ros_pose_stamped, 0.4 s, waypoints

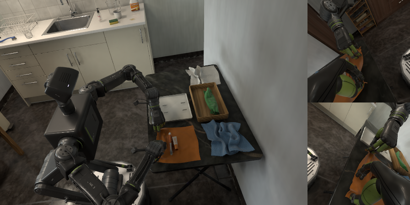R 420 -73 15, 1 0 -100, 7 100 0, 44, tips 16 17 124, 23 76 125, 6 76 125, -10 40 66, -21 39 59. L 421 86 45, -1 1 -100, -18 98 1, 0, tips 16 -43 122, 23 -55 124, 6 -54 124, -10 -43 56, -22 -42 51. Base. Camera 546 -771 1029, -10 74 -66, 99 0 -15
right_pose: {position: {x: 0.4205, y: -0.0734, z: 0.0150}, orientation: {x: 0.036, y: 0.999, z: 0.000, w: 0.003}}
right_gripper: {position: 0.0444}
right_thumb: {thumb_x: 0.0157, thumb_y: 0.0167, thumb_z: 0.1244}
right_index: {index_x: 0.0233, index_y: 0.0762, index_z: 0.1251}
right_middle: {middle_x: 0.0063, middle_y: 0.0762, middle_z: 0.1252}
right_ring: {ring_x: -0.0098, ring_y: 0.0401, ring_z: 0.0659}
right_little: {little_x: -0.0214, little_y: 0.0392, little_z: 0.0594}
left_pose: {position: {x: 0.4215, y: 0.0863, z: 0.0455}, orientation: {x: 0.089, y: -0.996, z: -0.004, w: 0.003}}
left_gripper: {position: 0.0000}
left_thumb: {thumb_x: 0.0160, thumb_y: -0.0431, thumb_z: 0.1219}
left_index: {index_x: 0.0233, index_y: -0.0545, index_z: 0.1241}
left_middle: {middle_x: 0.0060, middle_y: -0.0536, middle_z: 0.1235}
left_ring: {ring_x: -0.0102, ring_y: -0.0434, ring_z: 0.0558}
left_little: {little_x: -0.0218, little_y: -0.0417, little_z: 0.0509}
base: {forward: 0.0000, left: 0.0000, turn_left: 0.000}

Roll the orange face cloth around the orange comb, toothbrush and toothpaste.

right_pose: {position: {x: 0.4200, y: -0.0718, z: 0.0120}, orientation: {x: 0.036, y: 0.999, z: 0.000, w: 0.003}}
right_gripper: {position: 0.0372}
right_thumb: {thumb_x: 0.0153, thumb_y: 0.0227, thumb_z: 0.1239}
right_index: {index_x: 0.0238, index_y: 0.0727, index_z: 0.1251}
right_middle: {middle_x: 0.0063, middle_y: 0.0712, middle_z: 0.1252}
right_ring: {ring_x: -0.0098, ring_y: 0.0401, ring_z: 0.0660}
right_little: {little_x: -0.0209, little_y: 0.0397, little_z: 0.0587}
left_pose: {position: {x: 0.4216, y: 0.0841, z: 0.0448}, orientation: {x: 0.089, y: -0.996, z: -0.004, w: 0.003}}
left_thumb: {thumb_x: 0.0168, thumb_y: -0.0501, thumb_z: 0.1191}
left_index: {index_x: 0.0226, index_y: -0.0511, index_z: 0.1229}
left_middle: {middle_x: 0.0057, middle_y: -0.0513, middle_z: 0.1221}
left_ring: {ring_x: -0.0102, ring_y: -0.0431, ring_z: 0.0558}
left_little: {little_x: -0.0211, little_y: -0.0409, little_z: 0.0516}
